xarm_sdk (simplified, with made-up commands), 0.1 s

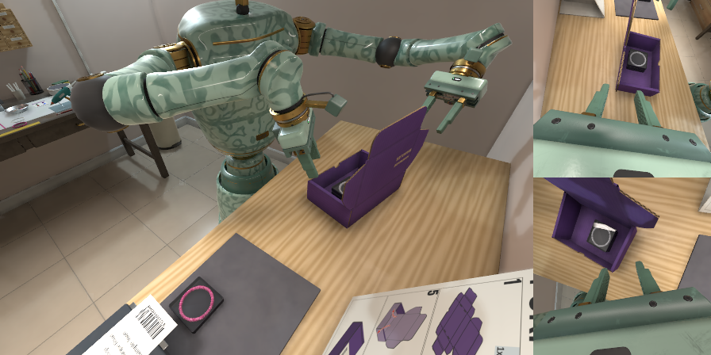R 543 -140 162, 17 32 -93, 62 -77 -15, 47. L 631 171 173, -2 -71 -70, -100 3 -1, 45. Base. Camera 830 -464 475, -64 44 -63, 61 79 -7
right.set_servo_cartesian([542.6, -140.4, 162.1, -171.1, -19.4, 36.2])
right.set_gripper_position(364)
left.set_servo_cartesian([630.9, 171.4, 172.5, -179.5, -45.3, -92.0])
left.set_gripper_position(351)
base.move(0.0, 0.0, 0.0)

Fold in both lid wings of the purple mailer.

right.set_servo_cartesian([561.6, -166.9, 170.9, -170.6, -29.0, 54.2])
left.set_servo_cartesian([633.2, 170.7, 172.0, -179.0, -45.1, -91.8])
base.move(0.0, 0.1, 0.0)
